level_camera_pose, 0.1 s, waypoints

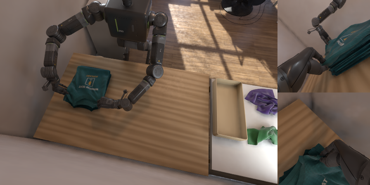R -549 961 421, 52 84 -15, -85 53 -2, 0, tips 15 40 125, 23 53 127, 2 49 126, -12 47 121, -28 49 109. L -288 982 347, -61 79 5, 77 61 -18, 0, tips 16 -36 126, 21 -51 126, 9 -51 127, -13 -47 122, -28 -49 109. Base. Camera 1070, -1 92 40, 100 1 0
R363740355552584485415553498000t500500500i500500500m500500500r500500500l500500500 L428745337439579505577561482000t500500500i500500500m500500500r500500500l500500500 B500500500

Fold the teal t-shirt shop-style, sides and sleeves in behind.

R362741355553584485415553498000t505537479i496475488m503489494r500501500l500501500 L427745337439579505577561482000t504459479i498524488m496513493l500499500 B499500500
